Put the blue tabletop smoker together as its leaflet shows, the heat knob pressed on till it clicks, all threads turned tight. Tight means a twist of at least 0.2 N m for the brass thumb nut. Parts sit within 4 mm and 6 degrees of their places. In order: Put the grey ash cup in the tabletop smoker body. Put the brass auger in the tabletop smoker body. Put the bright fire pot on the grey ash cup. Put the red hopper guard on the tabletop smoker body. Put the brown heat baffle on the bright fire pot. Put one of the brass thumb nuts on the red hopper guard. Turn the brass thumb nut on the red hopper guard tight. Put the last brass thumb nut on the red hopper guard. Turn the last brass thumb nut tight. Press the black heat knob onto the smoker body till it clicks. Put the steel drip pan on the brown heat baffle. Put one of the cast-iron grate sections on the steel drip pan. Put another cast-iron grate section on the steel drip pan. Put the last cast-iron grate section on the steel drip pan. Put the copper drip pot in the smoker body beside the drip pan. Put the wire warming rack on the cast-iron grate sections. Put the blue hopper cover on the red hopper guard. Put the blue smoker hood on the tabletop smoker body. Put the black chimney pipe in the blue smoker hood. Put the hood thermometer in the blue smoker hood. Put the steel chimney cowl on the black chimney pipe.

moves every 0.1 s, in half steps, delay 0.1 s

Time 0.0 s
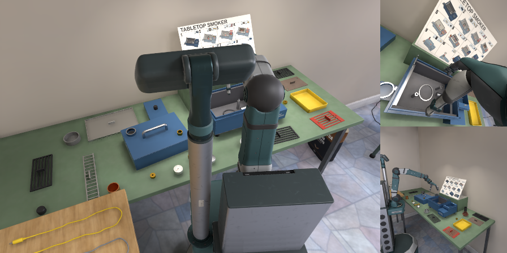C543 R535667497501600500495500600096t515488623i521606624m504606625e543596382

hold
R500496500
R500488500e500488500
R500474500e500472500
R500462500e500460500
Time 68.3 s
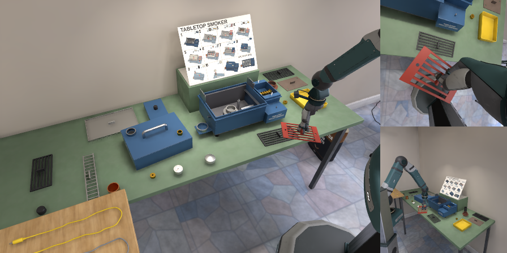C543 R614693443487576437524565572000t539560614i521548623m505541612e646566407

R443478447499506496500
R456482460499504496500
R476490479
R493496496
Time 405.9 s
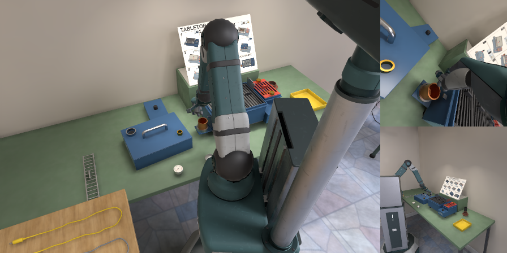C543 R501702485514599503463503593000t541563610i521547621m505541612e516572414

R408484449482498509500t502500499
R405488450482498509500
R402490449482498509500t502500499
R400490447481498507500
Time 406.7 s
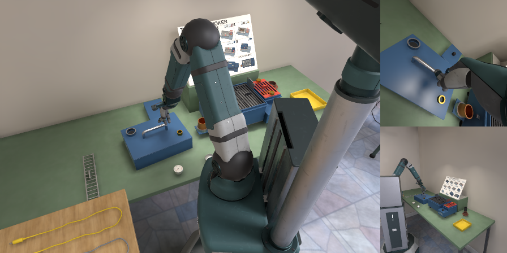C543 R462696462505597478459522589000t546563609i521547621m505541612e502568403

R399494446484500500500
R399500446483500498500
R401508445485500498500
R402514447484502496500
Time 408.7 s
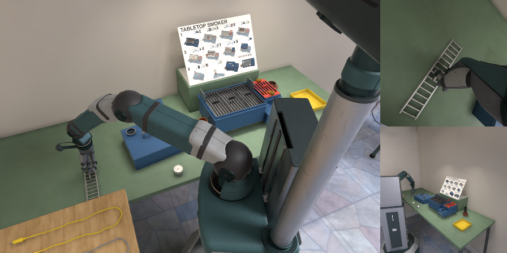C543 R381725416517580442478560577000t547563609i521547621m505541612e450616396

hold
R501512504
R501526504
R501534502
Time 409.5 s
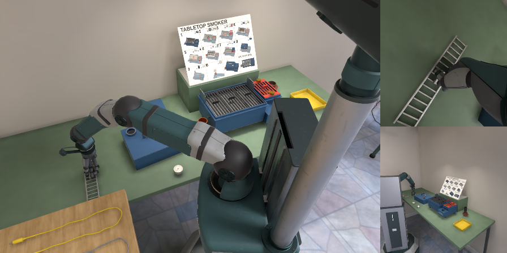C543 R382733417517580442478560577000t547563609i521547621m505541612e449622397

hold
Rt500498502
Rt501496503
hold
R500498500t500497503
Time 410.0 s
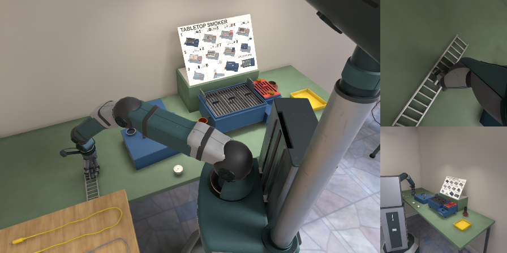C543 R382734417517580442478560577000t547561610i521547621m505541612e449623397

R500496500t500502499
Rt499503497
Rt499504496
hold
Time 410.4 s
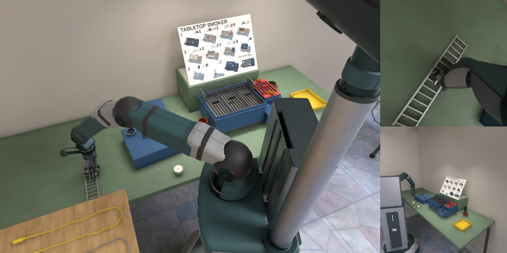C543 R382733417517580442478560577000t547562610i521547621m505541612e449622397

hold
Rt487500503
Rt487500503
Rt484499504
Rt483499504i500501501
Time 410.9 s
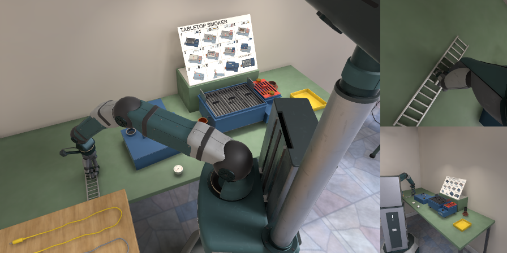C543 R382733417517580442478560577000t541562610i521547621m505541612e449622397

Rt483501503i500502501
hold
Rt484501502
Rt487500502
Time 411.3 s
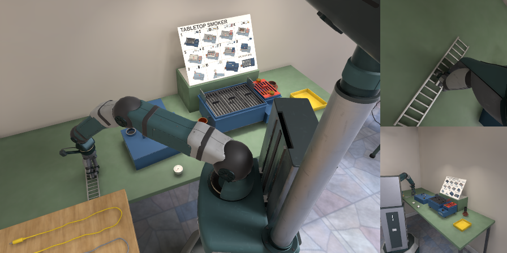C543 R381733417517580442477560577000t538563612i520548622m505541612e449622397

R502504499500502500500
hold
hold
R505476503
R512446507500502500500
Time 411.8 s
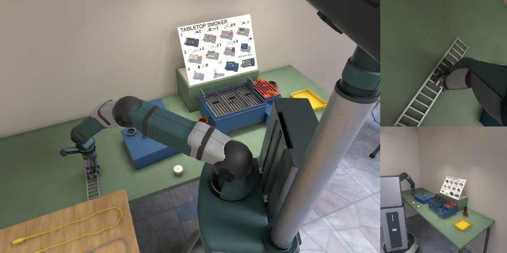C543 R382733416516580442478560577000t538563612i520548622m505541612e449622397

R528426520500508500500
R548422533499512498500
R567432545499516498500
R582446553499520498500
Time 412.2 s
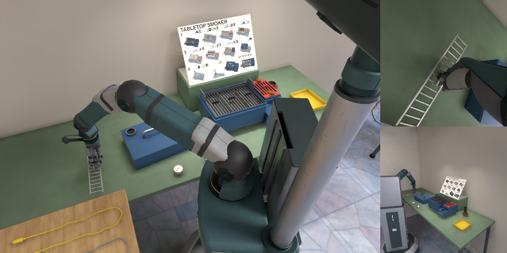C543 R389717422512580441483560578000t538563612i520550622m505541612e454608398

R587454558497524497500
R590456559497524497500
R590458559497524497500
R590458559498526499500
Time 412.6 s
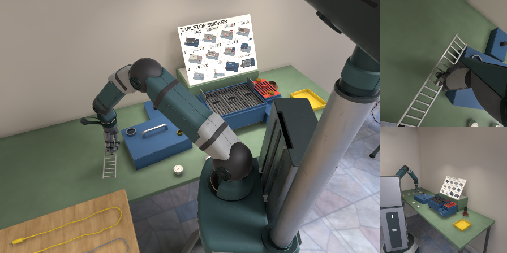C543 R408708434503579439498561579000t538562613i520550622m505541612e465594403

R590460559499526498500
R592460559498526499500
R592462559497528497500
R592466559497528497500
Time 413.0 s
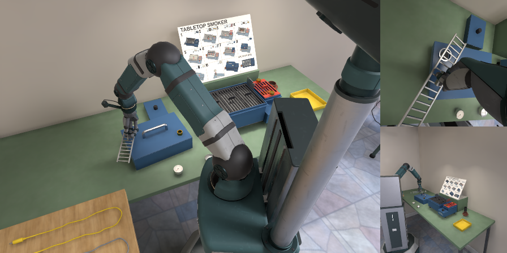C543 R427699447492579439515561578000t538562613i520550623m505541612e478585408

R592468561498530499500
R592468561498530499500
R594468558498530499500
R592470559498530499500
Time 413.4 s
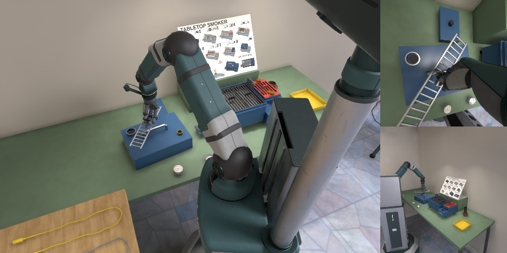C543 R446692461479578441532562571000t537561613i520550623m505541612e490579411

R592470559498528499500
R592470559498528499500
R590470559498530499500
R590470559498530499500
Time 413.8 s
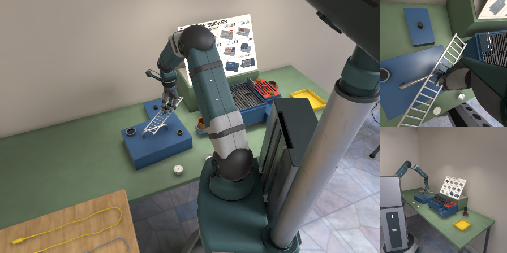C543 R466685474467578446548563561000t537561614i520551623m505541612e501576415

R592472561498528499500
R592476559498528499500
R592478559500528500500
R592480559500526500500
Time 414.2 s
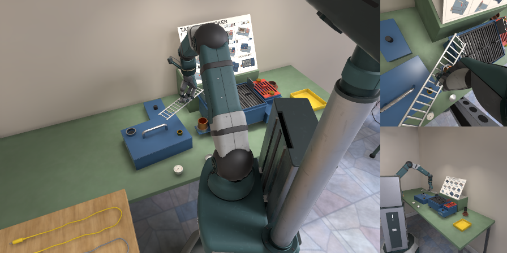C543 R486680487457577453561563548000t537560614i520551623m505541612e510577419

R592482559498526499500
R592482561498526499500
R592482561498526499500
R592482559498524501500
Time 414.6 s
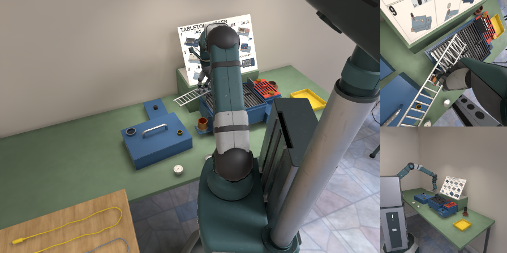C543 R506676501449577461569563534000t537560614i520551623m505541612e519582425

R592484559500524500500
R592484561500524500500
R590488559498522501500t488502501i501499500
R584498555498520501500
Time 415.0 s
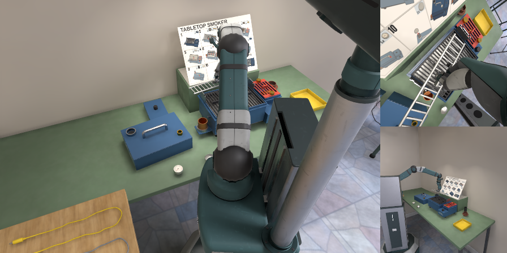C543 R526672515443576470574564520000t537560614i520551623m505541612e529591433

R567520543498514501500t488503500
R547538531500510500500i500498499
R523542517i500497499
R508532506
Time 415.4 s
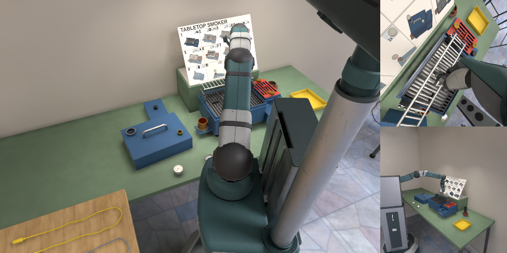C543 R539677523440576475576564512000t537561614i520552623m505541612e536607441

R500516500
hold
R500500500
hold
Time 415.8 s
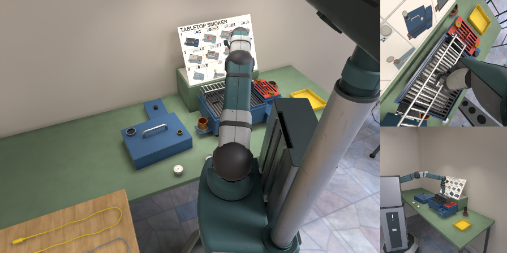C543 R539681524440576475576564512000t536561615i519552624m505541612e537610442

R500500500500502500500
R499500502498502501500
R499502502498502501500
R499504504498502501500
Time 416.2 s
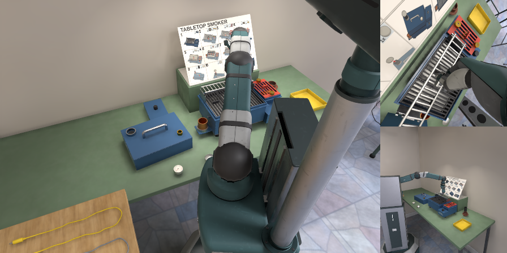C543 R539681524440576475576564511000t536560615i519552624m505541612e537611442

R499502502496502501500
R499500502
hold
hold
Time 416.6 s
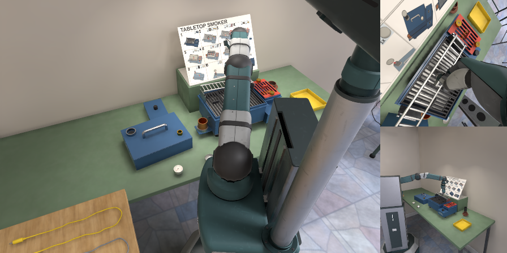C543 R539681525440575474576564509000t536560615i519553624m505541612e537614444

hold
R502500501498498501500
R504502501494496502500
R504514499
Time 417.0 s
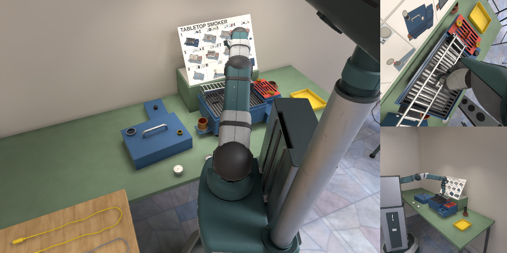C543 R539682525440575472576565509000t535560615i519552624m505541612e537619445

R502524499
R499522498
R500516500
hold
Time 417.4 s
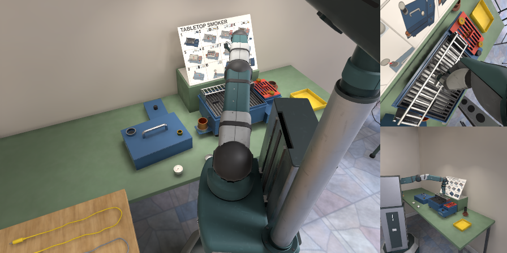C543 R539685524440575472576565509000t536560615i519552623m505541612e537620445

hold
R498510501
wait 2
R498500501
R498492499
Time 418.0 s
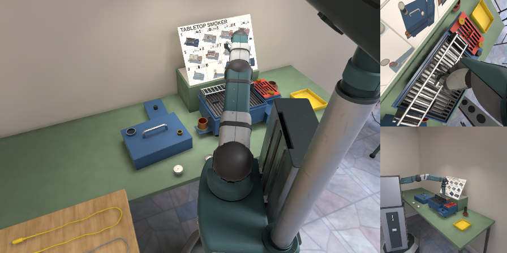C543 R540685525440575472576565509000t536559615i519551623m505541612e537620445

R498488499500502500500
R499486498504504499500
R501492498
Rt489502500i501498499
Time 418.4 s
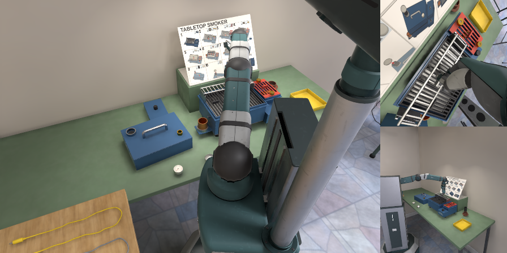C543 R539683525440575473576564509000t535560615i519553624m505541612e537617445

Ri501499500
Rt487502501
R500500500i500499500
R498508501498500501500
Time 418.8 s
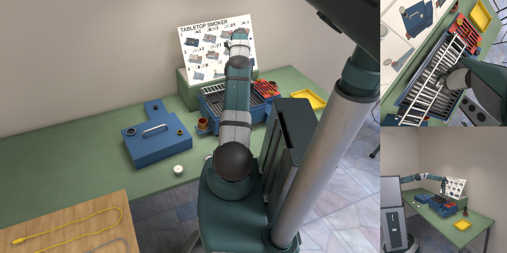C543 R539683524440575474576564508000t535560615i519554624m505541612e537616444

R499514502t487502500
R501514502498498501500
R500512500
hold
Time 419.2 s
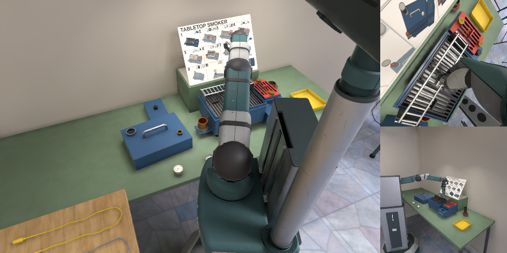C543 R539685525440575472576564508000t535561615i518555625m505541612e537619445

hold
Rt502490505i502492496
Rt510477508i502489495
R500504500t510470509i502487494
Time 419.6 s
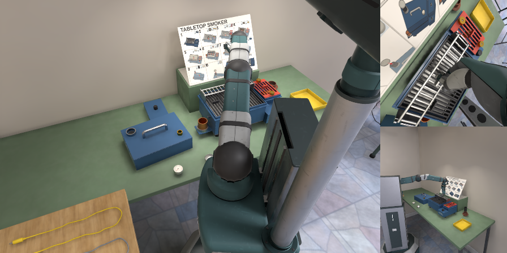C543 R539686525440575472576564508000t537558617i519552623m505541612e537620445

Rt511469505i500486493
Rt512497498i499488493
Rt512513493i499496497
Rt509520492i501506503
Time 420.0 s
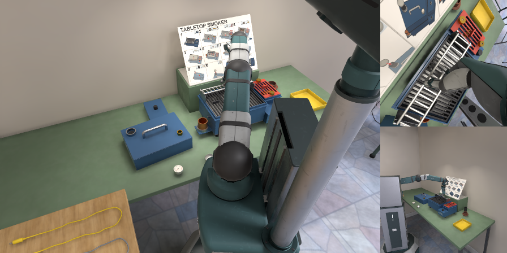C543 R539686525440575472576564508000t552532622i520537616m505541612e537620445

Rt504514494i501512506
Ri500514508
Ri503514507
Ri504515506
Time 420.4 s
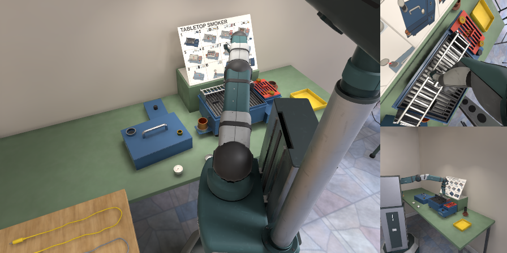C543 R539686524440575472576564508000t558549615i520548622m505541612e537620445

Ri504510503
Ri503506501
R500504500i500499499
R501500496500500500500i498495497
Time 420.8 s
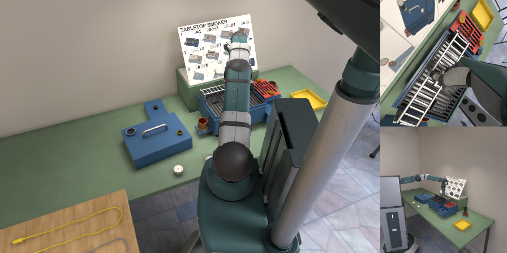C543 R539686524440575472576564508000t558549615i523553623m505541612e537620445

R501484496i497490495
R501466498i498486493
R499452504t499500500i499492497
R498448509t497496502i500501501
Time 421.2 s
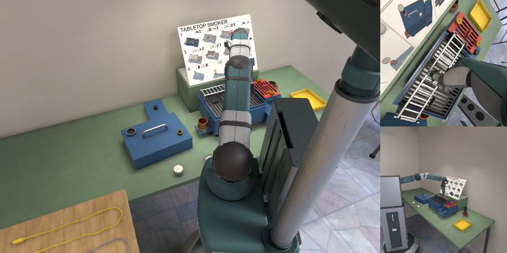C543 R539681524440575472576564508000t558549615i521541618m505541612e537616444

R498450507t496494503i500506504
R500458500t496494503i500506503
R501476498t497495502
Rt498497501
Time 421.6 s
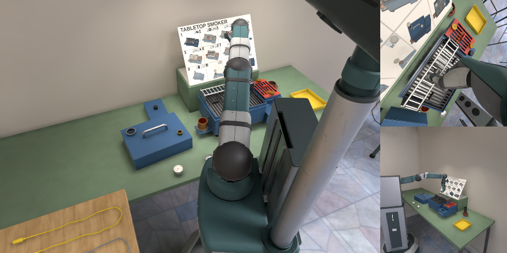C543 R539671525440575473576564508000t553543618i520547621m505541612e537619445

hold
hold
R499498498t487495504i504516504m500515511
Rt464478505i504527504m500530512
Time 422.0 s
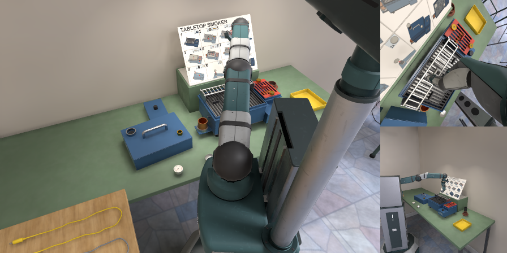C543 R539671525440575472576564508000t552542619i520547621m505541612e537619445

R500500500t466465505i503533504m501538511
Rt479466503i501538501m502545504
Rt491464498i500535499m501533502
Rm501522501
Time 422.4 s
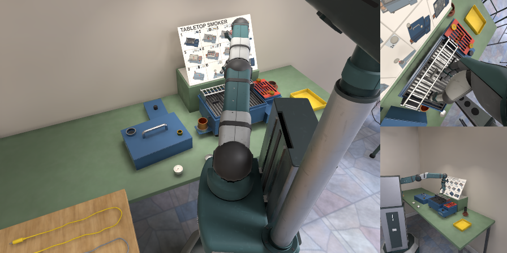C543 R539671525440575472576564508077t517502626i524596626m506594626e537619445

Rm501513499
hold
Rm500504499
hold
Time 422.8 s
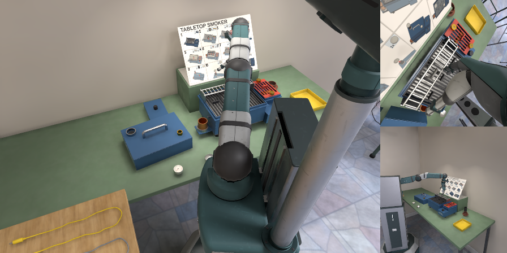C543 R539671525440575472576564508096t515488623i524605625m506606625e537619445

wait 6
R492474500502496499500t500513502i500491501m500492500
R479452499504490501500t500517502i500488501m500488500
R460452498508480500500t500515501i500488500m500488500
R445466496513472501500t500510500i500491499m500488500
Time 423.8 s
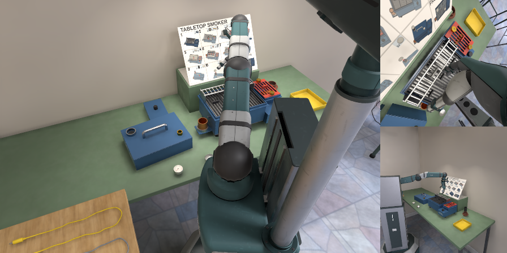C543 R537666525440575471576564512085t515498625i524596626m506600625e536616444

R434478494515468500500t500509499i500490499m500488500
R433484495516466500500t500512500i500488500m500488500
R431488497516466500500t500512500i500487500m500488500
R432490499516466500500t500511500i500488500m500488500
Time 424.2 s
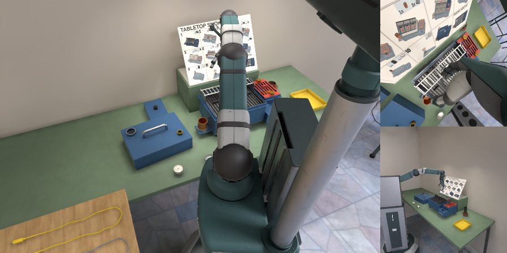C543 R524661523447578466570563535058t515511624i524584625m506585625e529600439

R434490499516466500500t500502500i500499500m500498500
R434488499516466500500t501512498i500495500m500494499
R434488499516466500500t500501500i500499500m500498500
R434490499516466498500t501512497i500492499m500492498
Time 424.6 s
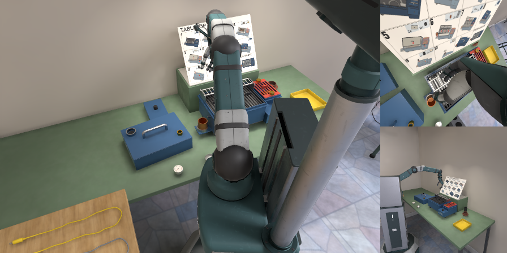C543 R510659523456582463557557559040t515520624i524575625m506576625e522592434

R432490501516466498500t500497500i500499500m500498500
R432490501516466498500t500507499i500496500m500497500
R432490501516466498500t499494501i500502500m500501501
R432490501516468498500i500501500
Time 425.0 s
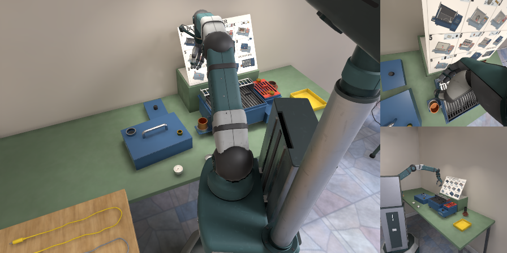C543 R494657523469588463537547580028t516527623i524570625m506571625e515587429

R432496501516468498500
R430506502518466497500m500501500
R430526502518466497500
R431544503518468497500
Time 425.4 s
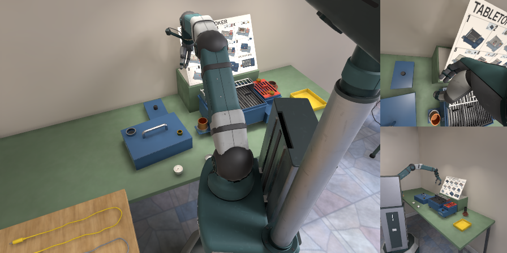C543 R482657523478592467519537591034t515522624i524571625m506571625e511586427

R431566503518468497500
R431580503517468495500
R433588503519468495500
R431590505520468497500
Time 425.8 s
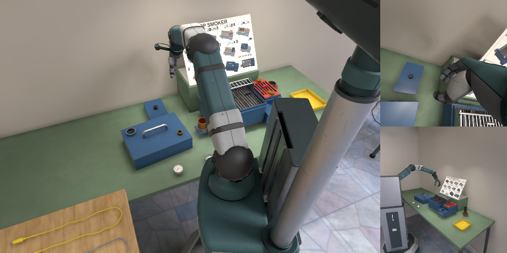C543 R467670524488596475496525597035t515522624i524571625m506572625e505589428

R431590505520468497500
R431590505519470495500
R432590507520470497500
R436590506520472497500
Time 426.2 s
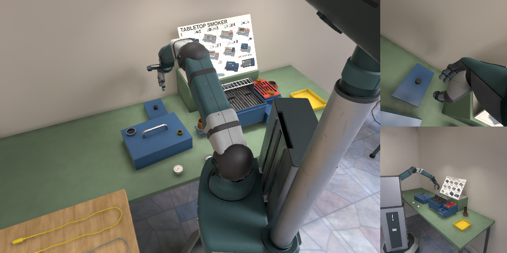C543 R453689526496599487473512596035t515522624i524571625m506572625e497598432

R448586505518478497500
R462580506512484499500
R480568503508492498500
R490552501
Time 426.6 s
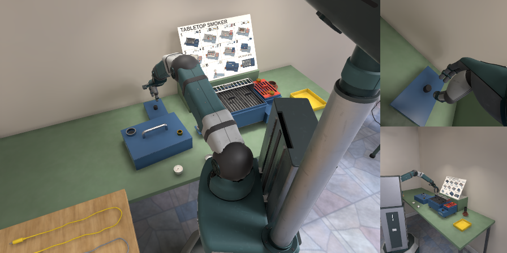C543 R442708528500600498457501590035t515522624i524571625m506572625e491610435

R496528499502500501500
hold
R500500500500500500500
hold
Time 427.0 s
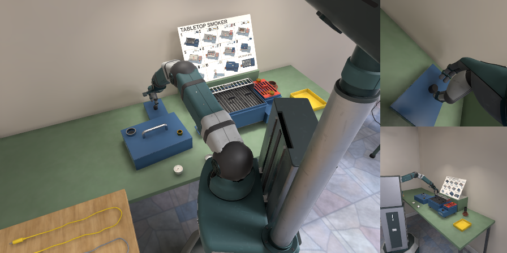C543 R441715528500600500456500590035t515522624i524571625m506572625e489615436

hold
R500512500
R500524500
R498532501
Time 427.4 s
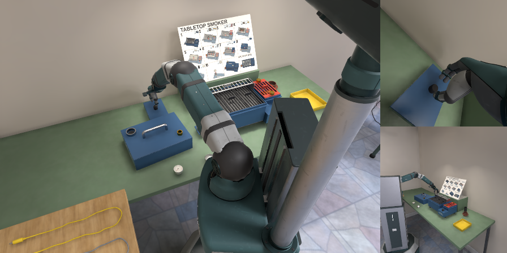C543 R441716528500600500456500590035t515522624i524571625m506572625e489616437

R498532501
R500528500
R502520499
R500510500
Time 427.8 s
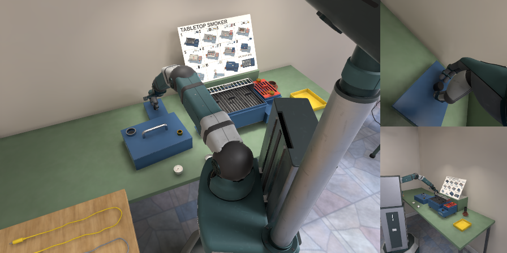C543 R440722528500600500456500590035t515522624i524571625m506572625e489621438

hold
hold
hold
Rt500504500i500496500m500495500
hold
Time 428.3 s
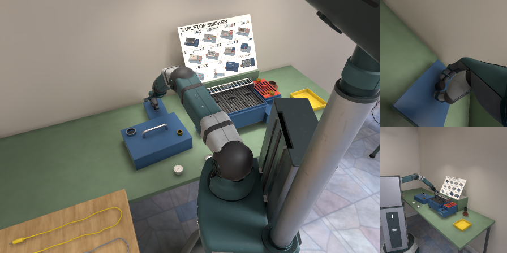C543 R440724528500600500456500590035t515522624i524571625m506572625e489622438

Rt500504500i500496500
Rt500503500i500496500m500495500
Rt500503500i500496500
Ri500496500m500495500
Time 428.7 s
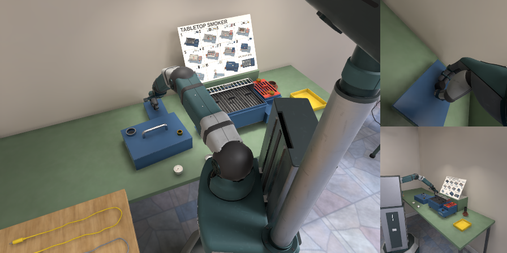C543 R440724528500600500456500590024t515526624i524566625m506565625e489622438

Rt500503500i500496500m500495500
Rt500503500i500496500m500495500
Rt500501500i500496500m500501500
Rt501505499i500498499m500497498
Rt502516495i499493497m500492496
Rt502522493i498491496m499488495
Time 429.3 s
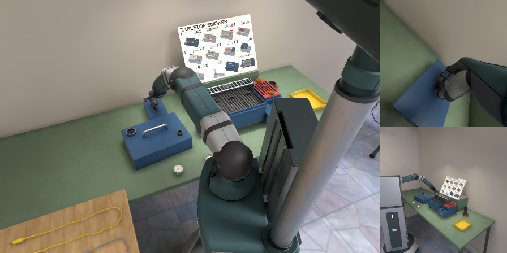C543 R440724528500600500456500590018t515528624i524562625m506562625e489622438

Ri498491497m499490496
Ri498491497m499490496
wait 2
R499474498
R499448496
R497424488t502521493i499490497m500489496
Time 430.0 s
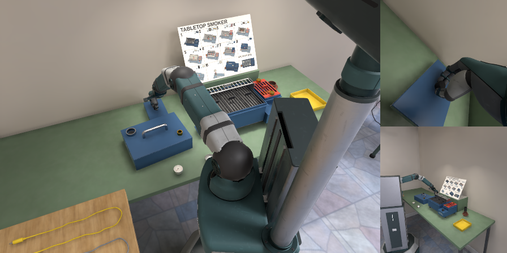C543 R440722528500600500456500590016t515530624i523561625m506561625e489620438

R496412478500498500500t503524491i498488496m500488495
R494404469500496500500t503527490i498486496m500486494
R492404463500496500500t503528489i497486495m499486493
R489404459500496500500
